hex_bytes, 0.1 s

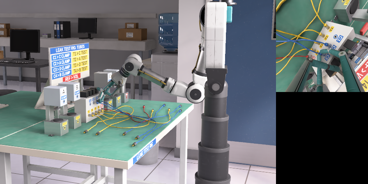R -206 462 2235, -63 75 22, -70 -67 25, 38, tips 0 53 154, 9 -7 197, -8 -8 197. Base. Camera 562, 0 18 98, 100 0 0

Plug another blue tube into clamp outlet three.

800800800800800800C27800800800800800800800800800800800800
